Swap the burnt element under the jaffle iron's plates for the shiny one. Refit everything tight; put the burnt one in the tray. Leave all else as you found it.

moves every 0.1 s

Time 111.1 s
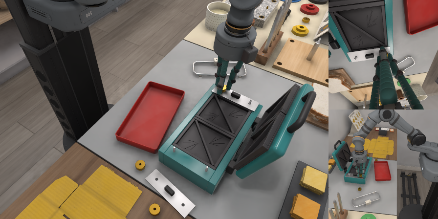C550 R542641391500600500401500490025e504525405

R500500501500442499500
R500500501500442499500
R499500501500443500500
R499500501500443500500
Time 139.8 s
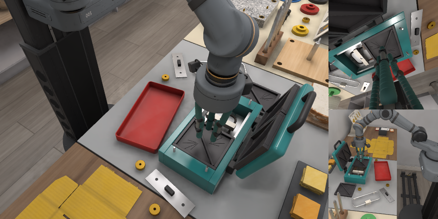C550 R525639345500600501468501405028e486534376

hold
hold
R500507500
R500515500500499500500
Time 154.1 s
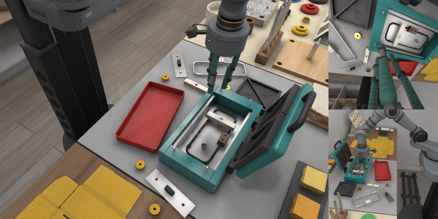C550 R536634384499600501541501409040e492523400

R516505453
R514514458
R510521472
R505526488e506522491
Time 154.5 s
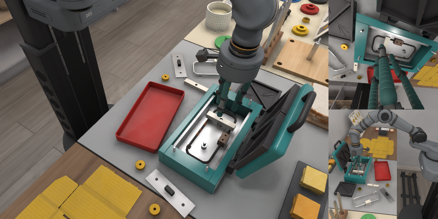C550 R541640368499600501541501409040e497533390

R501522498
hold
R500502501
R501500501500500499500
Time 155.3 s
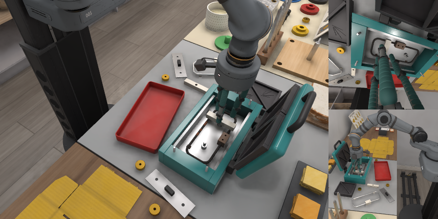C550 R541647368500600500541500409040e498537389

R500517500
R500514500
R500508500
hold
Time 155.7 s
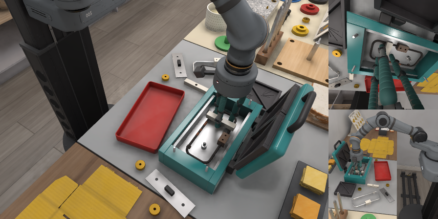C550 R541652368500600500541500409040e499541388

R500500500
R500500500500499500480
hold
R500500500500500500500
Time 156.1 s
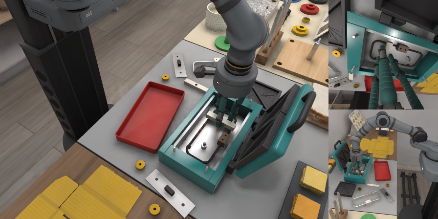C550 R541652368500600500541500409030e499541388

hold
hold
hold
hold
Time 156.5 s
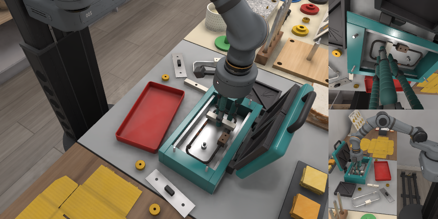C550 R541652368500600500541500409027e499541388

R500500501500500500490
hold
hold
hold
hold
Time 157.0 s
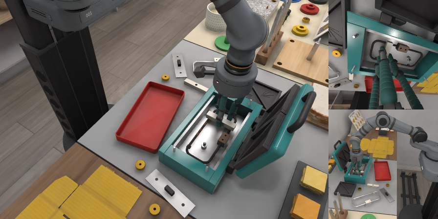C550 R541652368500600500541500409027e499541388

R500499500500503500500
R500497500500505500500
R500491500500504500500
R500485500
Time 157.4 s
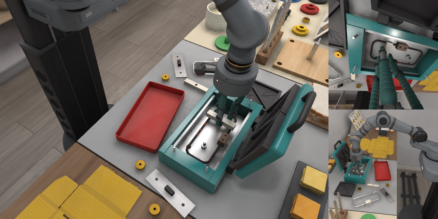C550 R541650368500600500537500407027e499540388

R500474500
R499465502
R495465512
R492472525
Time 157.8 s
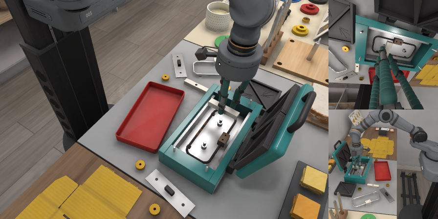C550 R540637370501600500536500407027e495531391

R488484537500499501500
R485495544
R484500547
R484500548501499500500
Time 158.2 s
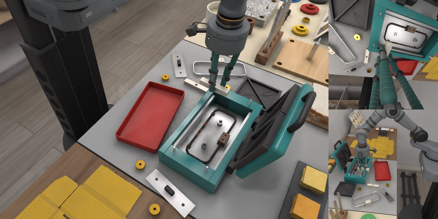C550 R534633388500600499537499407027e490522401

R484500548501498500500
R484501547501498501500
R486510540
R489520531
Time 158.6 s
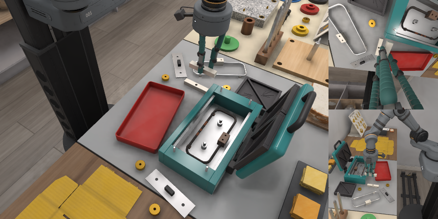C550 R528634408500600499540499408027e488517412

R494531517e511516508
R498537505e514524501
R500535500
R501528499
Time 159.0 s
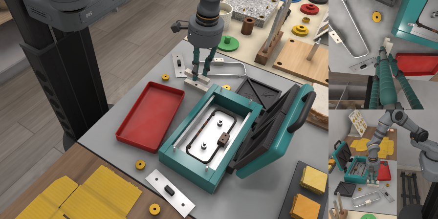C550 R527649413499600500540501408027e494526414

R500519500
R500511500
R500505500
hold
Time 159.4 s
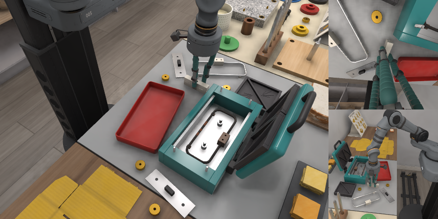C550 R527655413500600500539500408027e497530414

hold
R500500500500499500516
hold
hold
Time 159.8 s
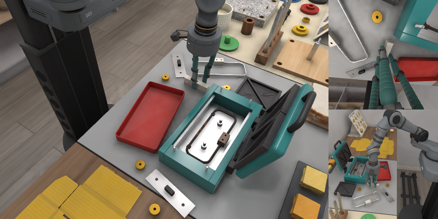C550 R527655413500600500540500408035e497530414

hold
hold
hold
R500495500500501500500
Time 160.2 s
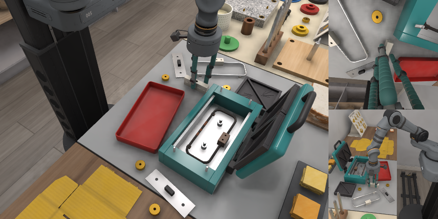C550 R527655413500600500540500408043e497530414

R500486500500502500500
R500474500500508500500
R500462500500516500500
R501460492500523500500
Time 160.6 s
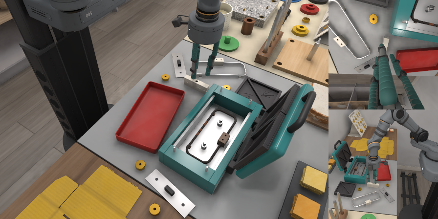C550 R527642412501600500524500403043e492523414

R504466479500528501500
R507478465500530501504
R509491454500529501500
R510499448500527500506
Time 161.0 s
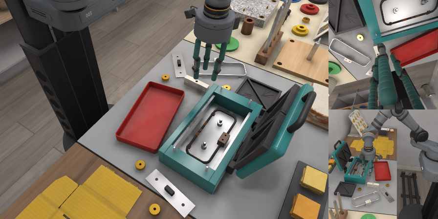C550 R529634396500600500481500402048e488519406

R510501447500526500500
R510500448499526500500
R510500449499526500500
R510500449499526500505
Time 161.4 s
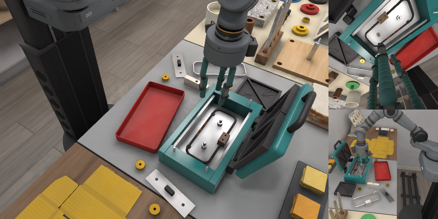C550 R533634373499600501444500417051e490524394

R510500447499526499500
R509507453499527499503
R507518463499528500500
R505527477499524500500
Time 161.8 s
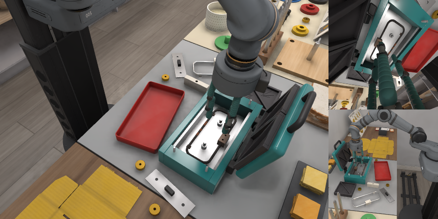C550 R536639355499600501416500446056e494534383

R503529491499519499500
R501522499499512499500
R500510501
hold
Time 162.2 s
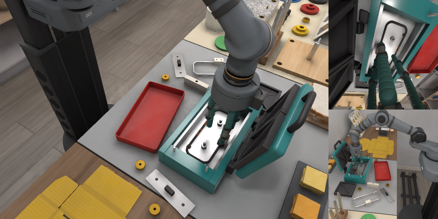C550 R537646354500600500409500459056e496540381

R500500500500500500500
R500500500
hold
R500504501
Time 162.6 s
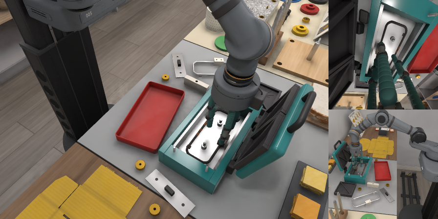C550 R537646354500600500409500459056e496540381

R500510501e499507499
R500514500e500510498
R500513499e501509498
R500510500
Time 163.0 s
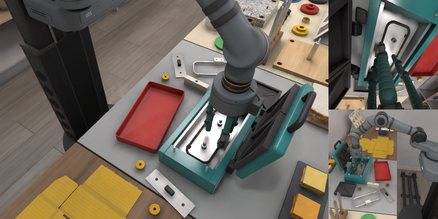C550 R537652354500600501409500459056e497544380

hold
hold
hold
R500500500500500500477
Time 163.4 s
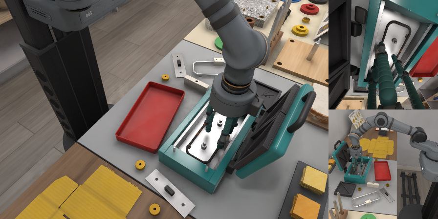C550 R537652354500600500409500459056e497544380

hold
hold
hold
hold
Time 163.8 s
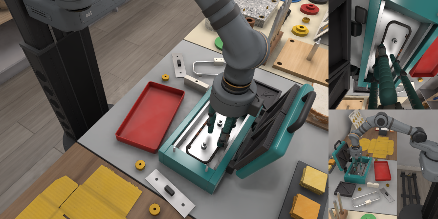C550 R537652354500600500409500459043e497544380

hold
hold
hold
hold
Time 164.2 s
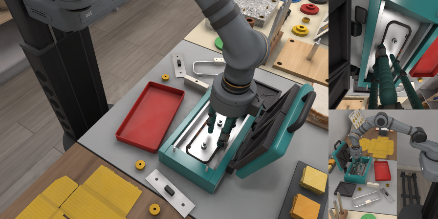C550 R537652354500600500409500459042e497544380

hold
R500491500
R500480500
R500467500
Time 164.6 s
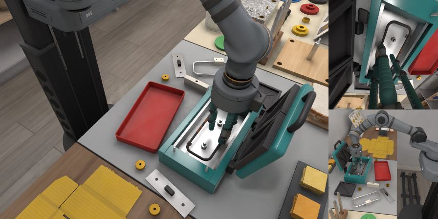C550 R537647354500600500409500459042e496542380

R498458501
R488459506500499500500
R476467512500497500500
R463481517500495500500
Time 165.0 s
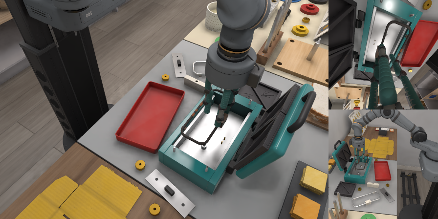C550 R530631357501600499410501456042e488528384

R454493522500493501500
R451499524501493501500
R451500524501493501500
R451500524501493501500
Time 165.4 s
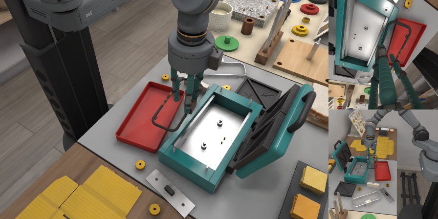C550 R509630368501600499416500447042e474516389

R452502523501493501500
R458511520501494501500e479495504
R468522515501496502500
R483534508
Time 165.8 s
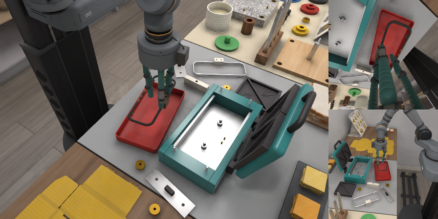C550 R493637376500600500420500440042e465512391

R496541502
R500539500500500500500
R500532500
R499522500
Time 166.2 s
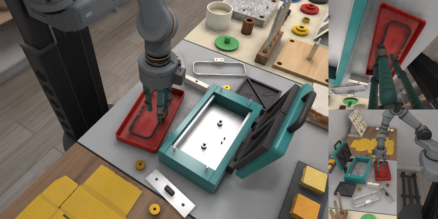C550 R492653376500600500420500440042e474523387

R500514500
hold
R500501500
hold
hold
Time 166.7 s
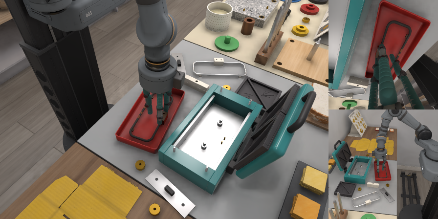C550 R493655376500600500420500440042e476526386

R500501500500500500517
hold
hold
hold
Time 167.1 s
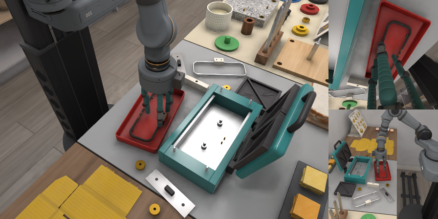C550 R493656376500600500420500440060e476526386

hold
hold
R500495500500499500500
R500486500500498500500
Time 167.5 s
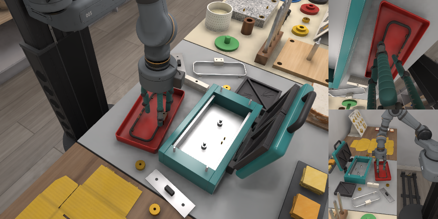C550 R493654376500600500420500439059e475525386

R504479505500491500500
R512475514500479500500
R521480524500472500500
R528490532500471501500
